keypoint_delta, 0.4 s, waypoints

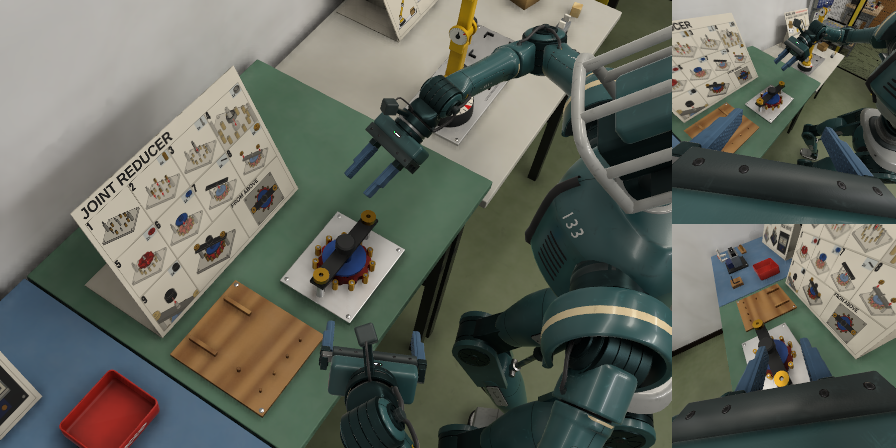R 99 1191 935, -66 55 -52, -62 -1 78, 45. L 98 1041 542, 7 51 86, 99 3 -10, 110. Base. Camera 1363, 4 82 58, 100 -4 0

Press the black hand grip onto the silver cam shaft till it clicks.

R507513522 L500500500 B500500500
